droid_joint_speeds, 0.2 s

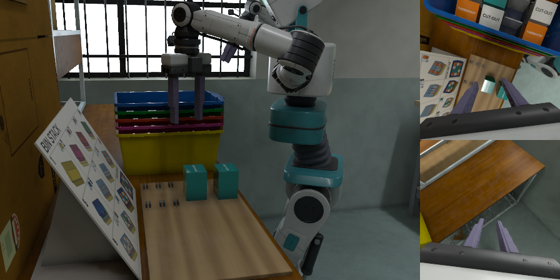R joints 145 73 -106 115 106 -94 57, 425 -327 1208, 44 9 -89, -20 -96 -20, 38. L joints 46 109 -27 110 -70 104 -21, 285 502 1111, 0 0 -100, -52 -85 0, 68. Torso joints 387. Base. Camera -95 1447 1330, 30 -91 -27, -95 -32 2

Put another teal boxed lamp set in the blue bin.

[-0.01, 0.00, 0.00, 0.01, -0.01, 0.01, 0.01, 0.70, 0.32, 0.58, -1.30, 0.20, -0.06, -0.91, -1.72, 0.47, 0.004, 0.000, 0.000, 0.00]
